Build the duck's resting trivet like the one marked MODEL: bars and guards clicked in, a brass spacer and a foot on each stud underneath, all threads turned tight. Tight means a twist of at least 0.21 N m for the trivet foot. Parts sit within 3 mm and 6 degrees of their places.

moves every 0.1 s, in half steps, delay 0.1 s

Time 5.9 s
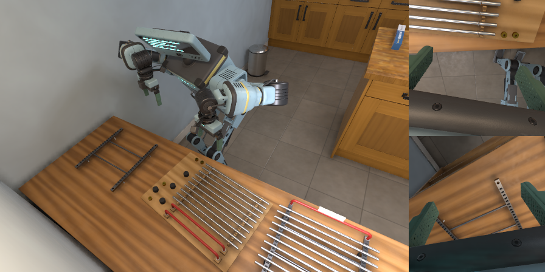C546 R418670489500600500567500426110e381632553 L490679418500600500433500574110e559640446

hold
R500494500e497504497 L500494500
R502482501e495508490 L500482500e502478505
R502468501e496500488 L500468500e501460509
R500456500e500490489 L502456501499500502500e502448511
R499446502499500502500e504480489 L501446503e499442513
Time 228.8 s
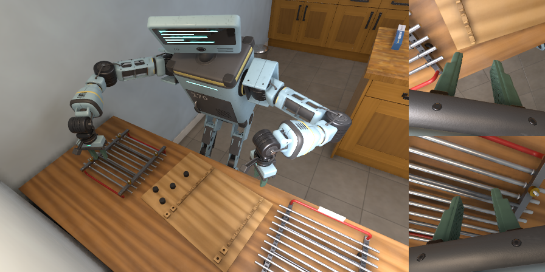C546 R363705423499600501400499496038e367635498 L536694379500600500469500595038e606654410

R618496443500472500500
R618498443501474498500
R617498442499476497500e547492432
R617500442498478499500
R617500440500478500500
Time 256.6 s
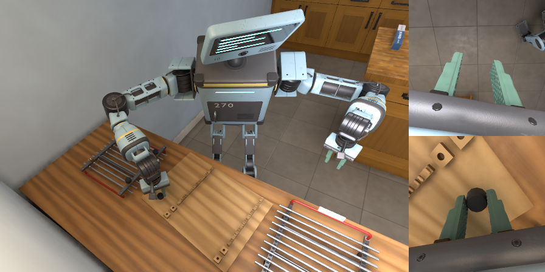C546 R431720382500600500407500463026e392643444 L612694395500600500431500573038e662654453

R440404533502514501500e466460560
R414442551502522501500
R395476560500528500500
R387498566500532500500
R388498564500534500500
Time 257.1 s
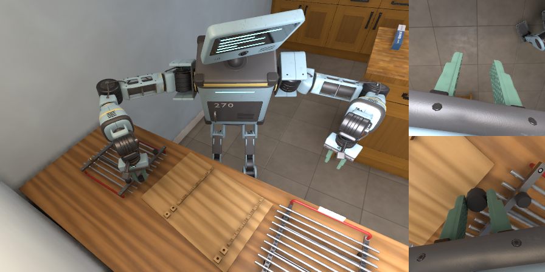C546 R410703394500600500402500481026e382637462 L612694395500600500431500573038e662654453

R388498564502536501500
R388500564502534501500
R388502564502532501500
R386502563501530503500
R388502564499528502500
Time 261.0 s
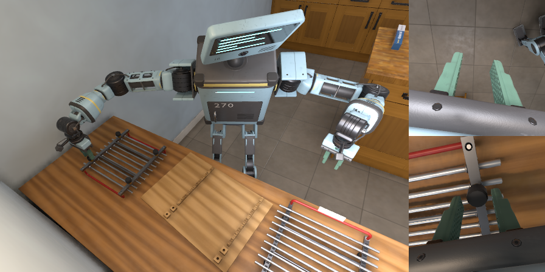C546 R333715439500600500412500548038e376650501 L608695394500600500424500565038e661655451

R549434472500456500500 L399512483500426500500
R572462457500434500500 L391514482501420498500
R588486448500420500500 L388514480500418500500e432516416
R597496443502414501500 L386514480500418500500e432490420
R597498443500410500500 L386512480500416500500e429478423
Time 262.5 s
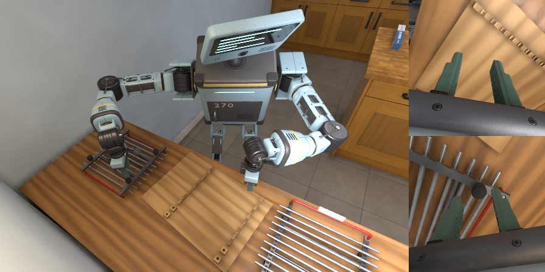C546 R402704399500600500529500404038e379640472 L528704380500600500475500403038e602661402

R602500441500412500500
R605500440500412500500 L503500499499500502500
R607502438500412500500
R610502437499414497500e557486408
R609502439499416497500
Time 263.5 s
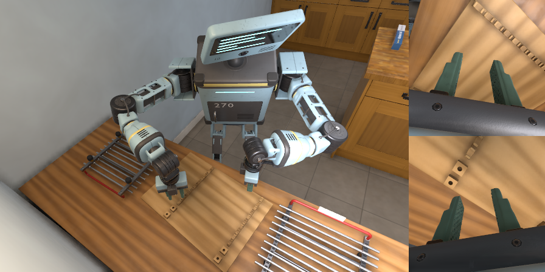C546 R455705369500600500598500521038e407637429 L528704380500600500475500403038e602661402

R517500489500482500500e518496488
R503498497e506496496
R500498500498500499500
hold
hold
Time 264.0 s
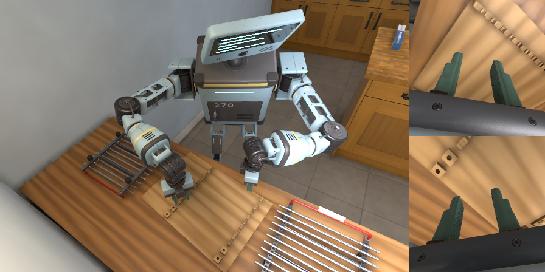C546 R459705367500600500594500533038e412637426 L528704380500600500475500403038e602661402

B500499499
B499497492
B496493481
B494489469
B492485458
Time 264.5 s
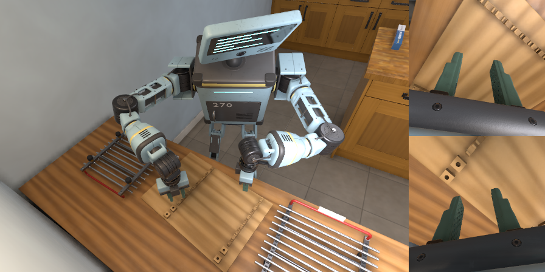C546 R452705370500600500596500529038e408637429 L522704381499600500471500404038e598661401

B490481448
B488478439
B486476432
B485475428
B484474425
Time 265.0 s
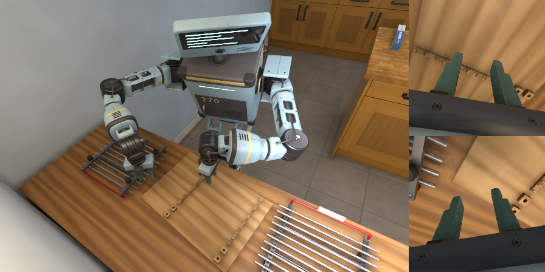C546 R409705402500600500600500504038e381637472 L480704394500600500448500414038e557661394

B484473423
B485474424
L499500502 B485475427
B486476432
B488478438
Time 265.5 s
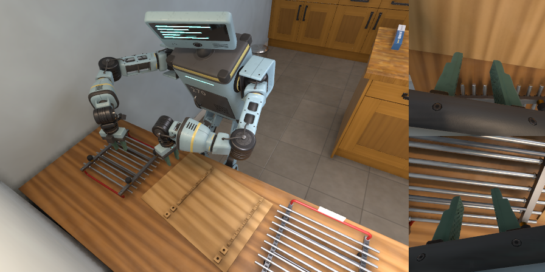C546 R373705448500600500597500476038e365637523 L438704422500600500426500432038e512661400

B490481446
B491484455
B493488466
B496492477
B498496489
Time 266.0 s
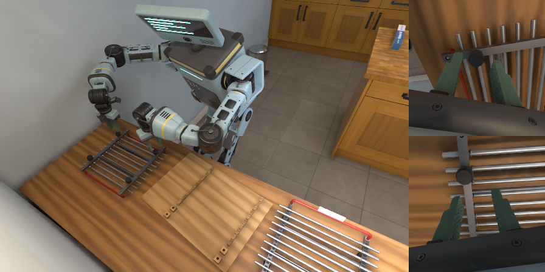C546 R359705477500600500592500462038e363637550 L420704441500600500417500444038e491661407

hold
hold
hold
hold
hold
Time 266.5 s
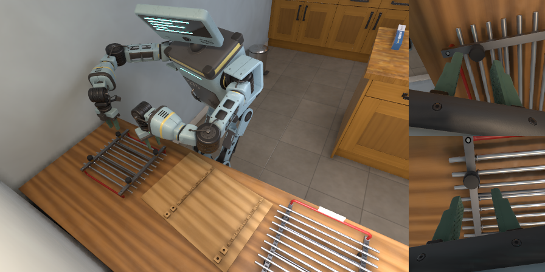C546 R359705478500600500592500461038e363637553 L419704441500600500417500445038e489661408

R497516507 L493516506
R495534513 L490534509
R493548512 L490548509
R495552507 L493552506
R499550502 L497548501
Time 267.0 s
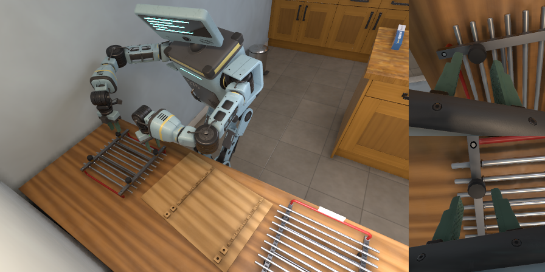C546 R357714481500600500592500461038e363642555 L417713443500600500416500445038e487666410

R502538501 L500538500
R500520500 L500522500
hold
R500500500
hold
hold
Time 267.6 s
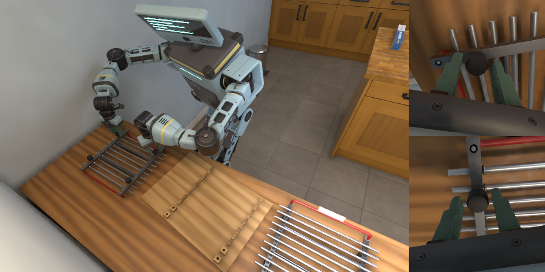C546 R358719481500600500592500461038e363644554 L417718444499600500416500445038e488669411

hold
R501500498
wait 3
R500500500500500500462 L503502499498500499462
R500502500500508500500 L503502497498508499500
R500502500500548500500 L501502498500548500500e501490496
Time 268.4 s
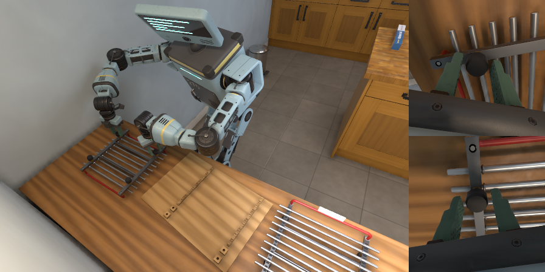C546 R358719480500600500592500460030e363644554 L417719443500600499416499446030e488669411

R500502500500590500500 L500500500502590501500
R500502500500610500500e501492498 L500500500502608501500
R500502500500614500500 L500500500500612500500
R500502500500614500500 L500500500499614502500e500482496
R500502500500614500500 L500500500502614501500
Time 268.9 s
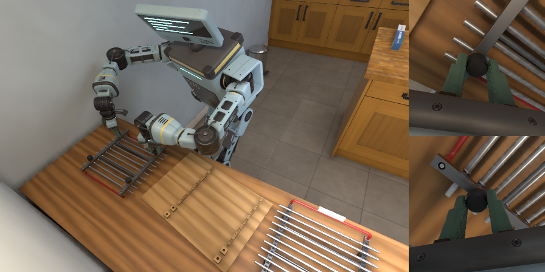C546 R358719480500600500517500401027e363643553 L417719443500600499408500540027e488665410

R500502500500614500500 L500500500500614500500
R500502500500614500500e501494496 L500500500499614502500e501486496
R500502500500612500500 L500500500502612501500
R500502500500612500500 L500500500502612501500
R500502500500614500500 L500500500502614501500e501488496
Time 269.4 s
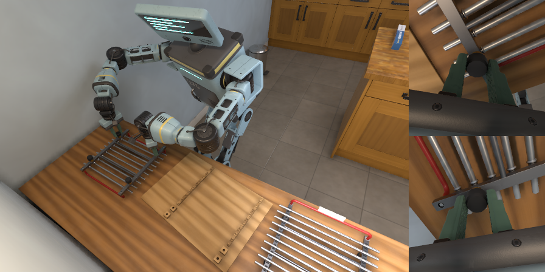C546 R358719480500600501422500438027e363642553 L417719443500600499491501600027e487662409

R500502500500614500500e501492498 L500500500502614501500
R500502500500614500500 L501500498502614501500
R500502500500614500500 L501500498502612501500
R500502500500614500500 L501500498502612501500e501488498
R500502500500614500500 L501500498500614500500
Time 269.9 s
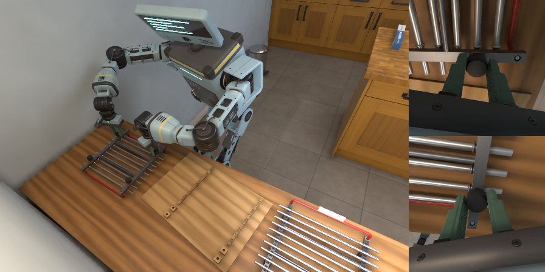C546 R358719480500600501408500540027e363641552 L417719443500600500583500556027e487659409

R500502500499614502500e502488494 L501500498500614500500
R500502500499614502500 L500500500500614500500
R500502500500614500500 L500500500499614502500e498488499
R500502500500614500500 L500500500501612503500
R500502500500614500500 L500500500500612500500
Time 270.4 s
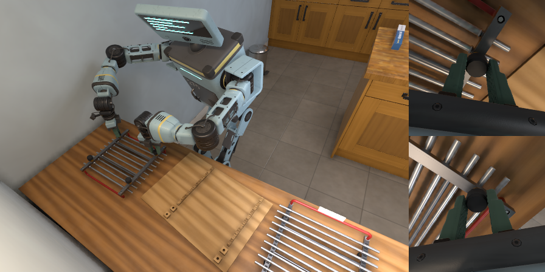C546 R358719480500600501481499598027e364639552 L417719443500600499593500463027e487657409

R500502500500614500500e502490494 L500500500499614502500
R498502499500612500500 L500500500501614503500e501490498
R498502499500612500500 L500500500502614501500
R498502499499614502500 L500500500502614501500
R498502499499606502500 L500500500502606501500e501494498
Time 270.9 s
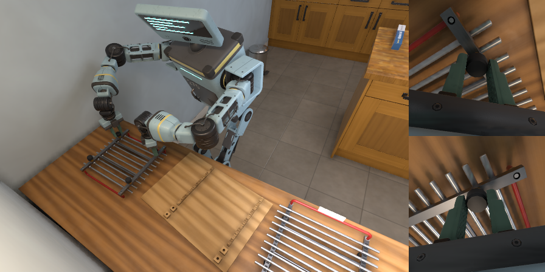C546 R358720480500600501583500555027e364636551 L417719443500600499501499400027e486655409

R498502499500566500500 L500500500502566501500
R498502499500524500500
R498502499499504502500
hold
hold
R498502499500450500510 L500500500500452500510
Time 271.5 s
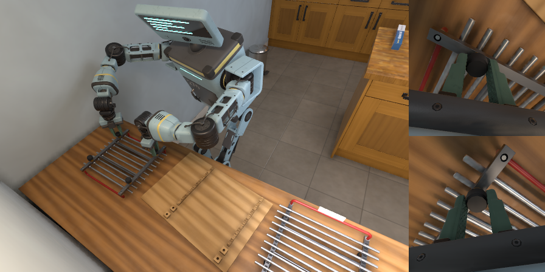C546 R358720480500600501596500528027e364635550 L417719443500600499473499404027e486654408

R498502499500400500508 L500500500500402500508
R498502499499382502500e499506504 L500500500502384501500e502504501
R501500498499382502500 L500500500503382499500
R501498498500384500500 L500500500501382498500
R502502501501384498500 L500502500501384498500
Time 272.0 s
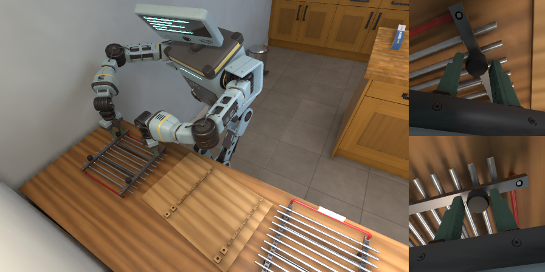C546 R358720480499600500546500589035e364637551 L417719443499600500550500414035e487655408

R500500500500382500500 L498500499500384500500e500502500
R500500500499382502500 L500500500498382499500
R500500500500382500500e499502502 L500500500498382499500
R499500502500384500500 L500500500500384500500
R500498500500384500500 L500500500501384498500
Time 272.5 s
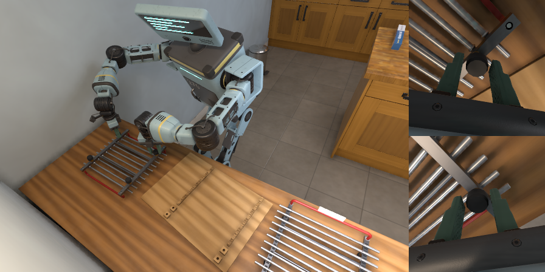C546 R358720480500600500432500574035e363640552 L417719443499600499598501517035e487659409

R500500500500382500500 L500500500501384498500e499506502
R498500499500382500500 L500500500500382500500
R500500500500384500500e500502500 L500500500500382500500
R502502501500384500500 L502502501501384498500
R500500500500382500500 L500500500501384498500
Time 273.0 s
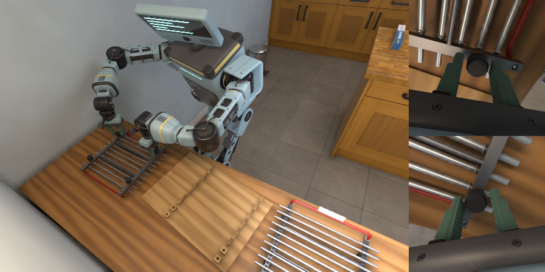C546 R358720480500600500401500484035e363641553 L417719443499600500539501592035e487661409

R500500500502382501500 L500500500500382500500e500508500
R500500500500384500500 L500500500498382499500
R500500500500384500500e500500500 L500500500500384500500
R500500500500382500500 L500500500500384500500
R501500498500382500500 L501500498501382498500
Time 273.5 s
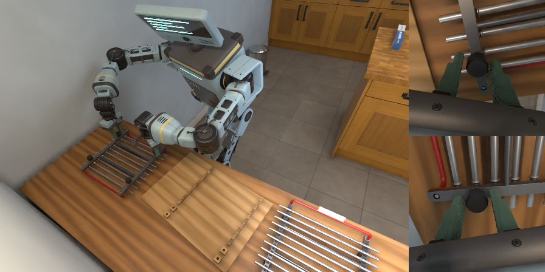C546 R358720480500600500481500402035e363643553 L417719443499600500427500569035e488664409

R500502500500384500500 L500502500501382498500e499512502
R500500500500384500500 L499500502500384500500
R500500500500382500500e500498500 L500500500500384500500
R500500500500382500500 L500500500500382500500
R500500500502392501500 L500500500498390499500
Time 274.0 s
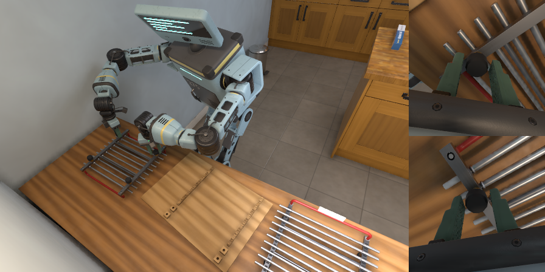C546 R358720480500600500573500431035e363644554 L417719443499600500403499476035e488668410

R499500502502432501500 L500500500498432499500e499504502
R500500500500476500500 L500500500500476500500
R500500500
hold
R500500500500508500465 L500502500500510500465
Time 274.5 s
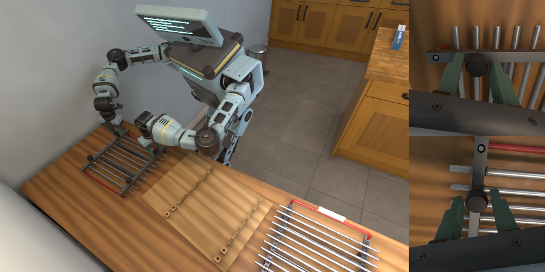C546 R358720480500600501597500477035e363645554 L417719443499600499429499430035e488669411

R500500500500550500500 L500502500500550500500
R500500500500594500500 L500500500500592500500
R500500500500612500500e501492498 L500500500500612500500e500482496
R500500500500616500500 L500500500500618500500
R500500500500618500500 L500500500502618501500
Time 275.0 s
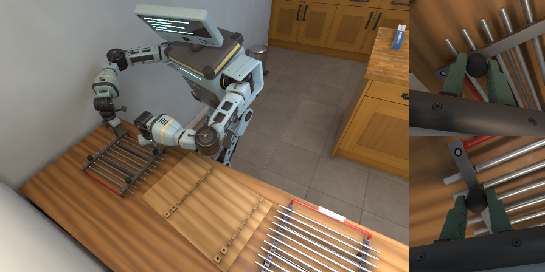C546 R358720480500600501560501420027e363644553 L417719443500600499400500492027e488666410

R500500500500618500500 L500500500500618500500e500484496
R500500500500618500500 L500500500500618500500
R500500500500618500500e501490496 L500500500502616501500
R500500500500616500500 L500500500502616501500
R500500500499616502500 L500500500502618501500e501486496
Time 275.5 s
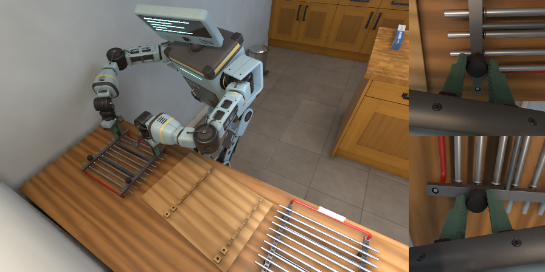C546 R358720480500600500455501411027e363642553 L417719443500600499448501586027e487663409

R500500500500618500500 L500500500502618501500
R500500500500618500500 L500498500502616501500
R500500500500616500500e501490496 L500500500502616501500e501488498
R498500499500616500500 L500500500502618501500
R498500499500618500500 L501500498502618501500
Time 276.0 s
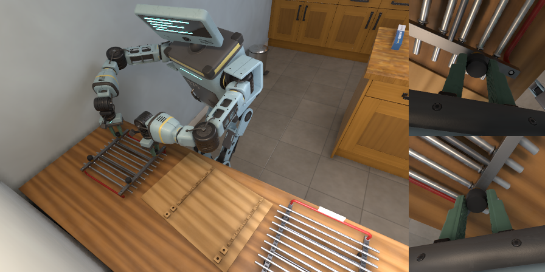C546 R358720480500600500400500500027e363641552 L417719443500600499554501584027e487660409

R498500499500618500500 L501500498502616501500e501488496
R498500499500618500500 L501498498502616501500
R498500499500618500500e501490496 L501498498500618500500
R498500499500616500500 L501498498499618502500
R498500499500616500500 L501498498499618502500e500488500
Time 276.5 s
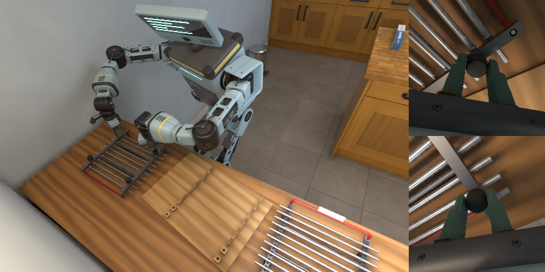C546 R358720480500600500446500584027e363640552 L417719443500600500600500501027e487658409

R498500499500618500500 L500498500499616502500
R498500499499618502500 L498498499499616502500
R498500499499618502500 L498498499499618502500e498494499
R498500499500618500500 L498498499501618503500
R498500499500616500500e502486494 L498498499501618503500e501490498
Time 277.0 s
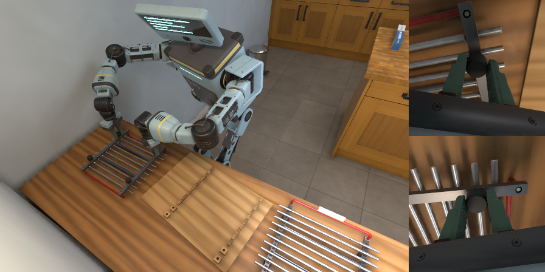C546 R358720480500600500560500580027e364637551 L417719443500600499535499406027e486656409

R498500499500608500500 L498498499501610503500
R498500499500568500500 L500498500502568501500
R498500499500524500500
L500498500500504500500
hold
